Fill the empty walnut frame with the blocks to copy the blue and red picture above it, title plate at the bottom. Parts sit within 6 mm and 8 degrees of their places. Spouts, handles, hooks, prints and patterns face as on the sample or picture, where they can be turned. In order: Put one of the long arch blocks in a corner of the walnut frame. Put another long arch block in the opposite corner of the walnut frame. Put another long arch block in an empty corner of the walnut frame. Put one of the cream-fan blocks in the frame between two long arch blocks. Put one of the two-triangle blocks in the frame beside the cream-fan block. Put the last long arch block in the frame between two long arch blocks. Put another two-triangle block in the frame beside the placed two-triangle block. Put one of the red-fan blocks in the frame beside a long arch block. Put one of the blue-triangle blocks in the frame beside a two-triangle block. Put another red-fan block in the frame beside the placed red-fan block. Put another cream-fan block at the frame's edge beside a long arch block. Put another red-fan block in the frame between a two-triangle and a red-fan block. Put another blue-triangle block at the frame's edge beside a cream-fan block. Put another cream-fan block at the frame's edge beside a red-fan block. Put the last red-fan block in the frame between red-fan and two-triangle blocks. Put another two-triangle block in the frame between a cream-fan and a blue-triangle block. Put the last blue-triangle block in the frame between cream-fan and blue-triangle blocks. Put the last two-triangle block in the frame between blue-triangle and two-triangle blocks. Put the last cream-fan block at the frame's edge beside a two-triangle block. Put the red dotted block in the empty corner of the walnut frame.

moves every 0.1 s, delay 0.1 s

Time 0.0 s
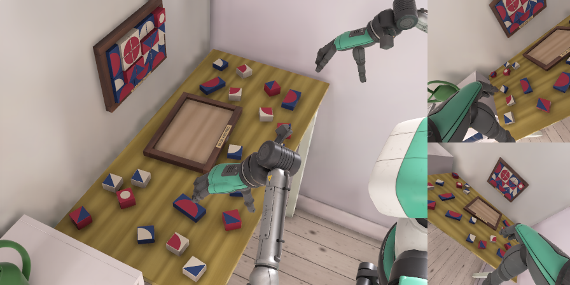C546 R580685493500600500409500541096t515488623i521606624m504606625r487607622l472604602e676678481 L504706402500600500592499460096t515512623i521394624m504394625r487393622l472396602e519685312

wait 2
Li501500500r500511501l500502501
Li502500500m501500500r500542494l502524507
Li502500500m502500500r502563467l506554496
Lr503549448l507560468
Ll504536455
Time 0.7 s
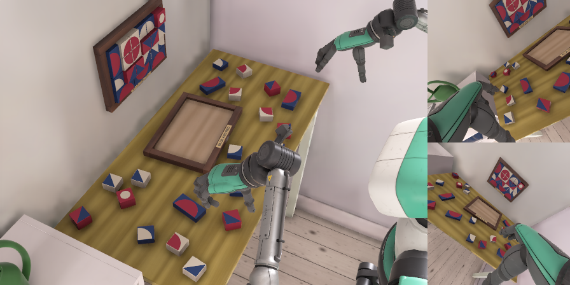C546 R580685493500600500409500541096t515488623i521606624m504606625r487607622l472604602e676678481 L504706402500600500592499460096t515512623i523395624m505394625r489452600l476440604e519685312

Ll501509466
Ll500499485
Lr500499495l501499494
hold
Ri501500500r500489501l500498501
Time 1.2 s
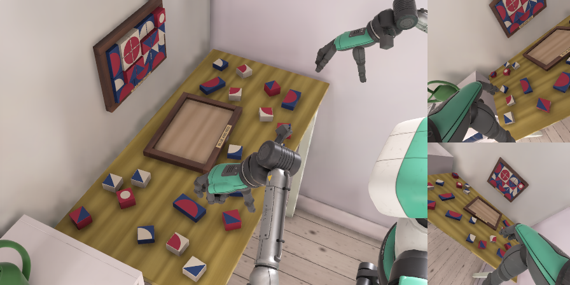C546 R580685493500600500409500541096t515488623i521606624m504606625r487607622l472604602e676678481 L504706402500600500592499460096t515512623i523394624m506394625r490460568l479461560e519685312

Ri502500500m501500500r500458494l502476507
Rm502500500r502437467l506446496
Rm502500500r503452448l507440467
Ri501500500l505464455
Rl501491467
